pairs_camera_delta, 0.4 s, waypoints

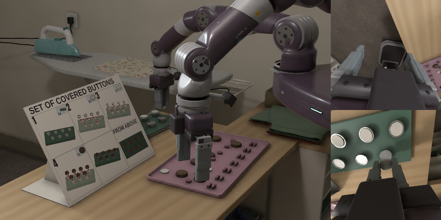R -13 -21 1993, 0 95 33, 59 -27 76, 28. L 57 114 1083, 0 94 33, -33 -31 89, 94. Base. Camera 1503, 0 -94 -33

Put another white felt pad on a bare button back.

R: position x=+0 y=+2 z=+1 rotation rx=+0.2 ry=-0.1 rz=+0.2 grip=-2 | L: position x=+0 y=+0 z=+0 rotation rx=+0.0 ry=+0.0 rz=+0.1 | base forward=+0 left=+0 turn_left=+0.0
